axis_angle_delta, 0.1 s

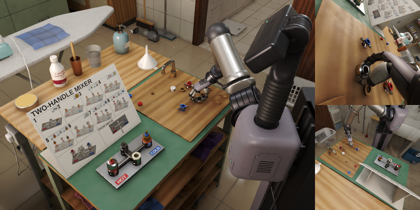R 201 -511 25, 0 0 -100, 98 21 0, 45, tips 12 10 104, 20 68 105, 5 68 106, -8 34 55. Base. Camera 302 625 1000, 7 -74 -67, -100 -9 -1

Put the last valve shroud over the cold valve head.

position: 0.0 0.0 0.0; gripper: 3.3; thumb: 0.0 0.6 0.0; index: 0.0 -0.7 0.0; middle: 0.0 -0.7 0.0; ring: 0.0 0.0 0.0
base: 0.0 0.0 0.0
